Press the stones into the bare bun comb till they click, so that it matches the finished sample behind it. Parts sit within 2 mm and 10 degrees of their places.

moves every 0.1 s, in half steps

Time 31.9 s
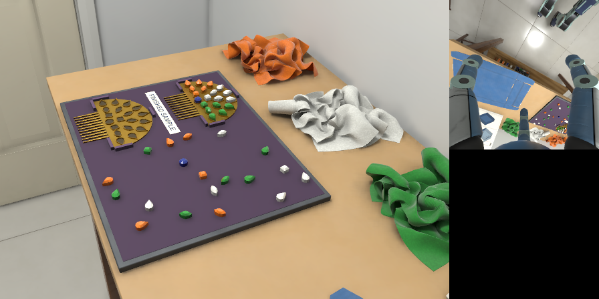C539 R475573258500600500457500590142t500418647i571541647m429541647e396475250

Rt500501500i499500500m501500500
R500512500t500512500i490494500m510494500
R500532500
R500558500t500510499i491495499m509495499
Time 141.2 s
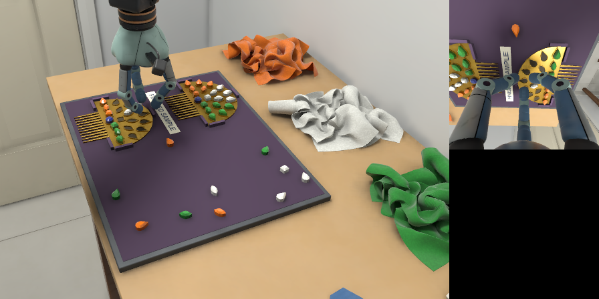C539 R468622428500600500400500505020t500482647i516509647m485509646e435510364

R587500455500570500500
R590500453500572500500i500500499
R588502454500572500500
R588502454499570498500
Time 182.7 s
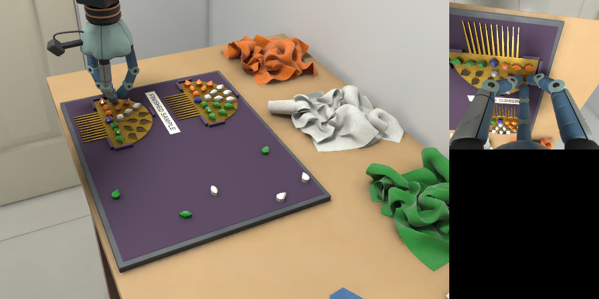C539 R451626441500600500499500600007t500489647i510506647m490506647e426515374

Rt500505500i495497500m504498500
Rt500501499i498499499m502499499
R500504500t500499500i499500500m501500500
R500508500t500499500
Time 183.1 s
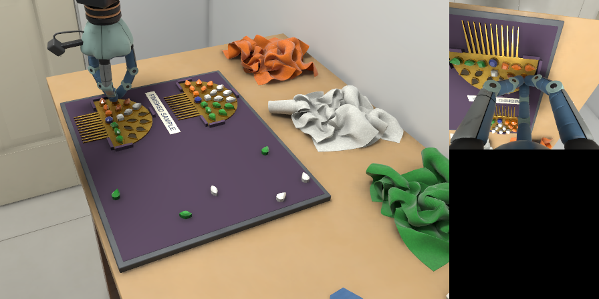C539 R451627441500600500499500600003t500490646i508505647m492505646e426515374

R500510500i501500500
R500512500
R500514500
R500518500
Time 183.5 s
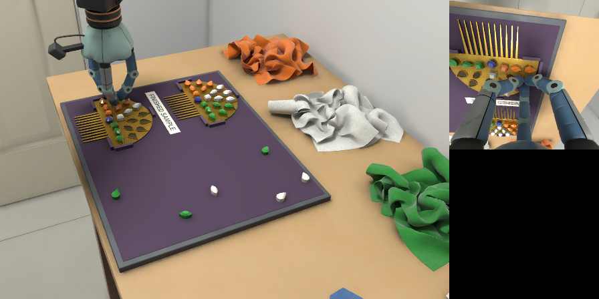C539 R451628441500600500499500600003t500491646i508504646m492505646e427516374

R500520500i500501501m499500500
R500522500i500501501
R499524498t500499500
R499528498
Rt500499501
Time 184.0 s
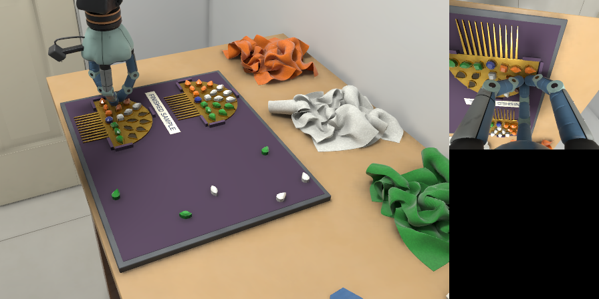C539 R451629441500600500499500600003t500491646i508505646m492505646e427517375

Rt500502500i496498499m503498499
Rt500504498i494496497m506496497
hold
R500524500
R499512498t500504499
R499502498t500503499i495498498m504498498
R499498498t500501499i498499499m501499499
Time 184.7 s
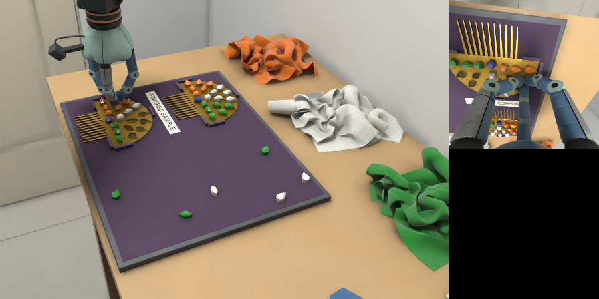C539 R451628441500600500499500600002t500491645i508505646m492505645e427516374

R500492500t500499500i501500500m499500500
R500482500t500498500i502501500m499501500
R504472499i501501500m499501500
R514472491t500493501i506503501m494503501
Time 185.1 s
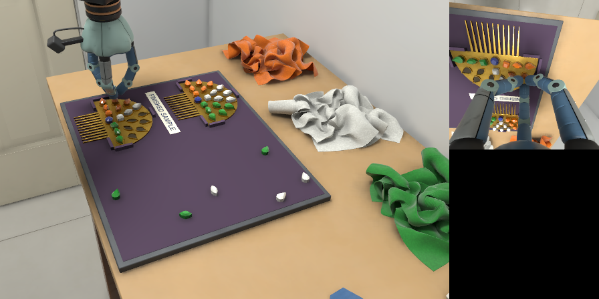C539 R452625441500600500499500600005t500490645i509505645m491505645e426514373

R530478482500498500500i506503501m494503501
R551488470500496500500t500494501i505503501
R567496461500494500500m497502501
R576500456500494500500
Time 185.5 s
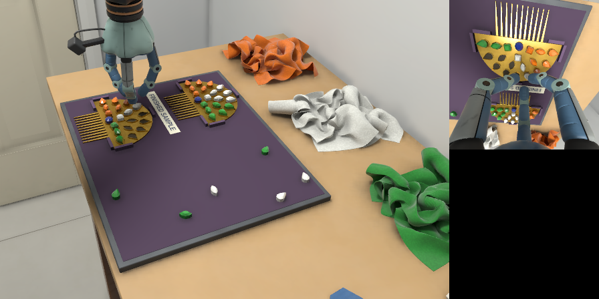C539 R464622434500600500496500600018t500482646i515508647m486509646e431512369

R583500451500494500500i501501500
R585500449500492500500
R587500448500492500500
R587500450500492500500
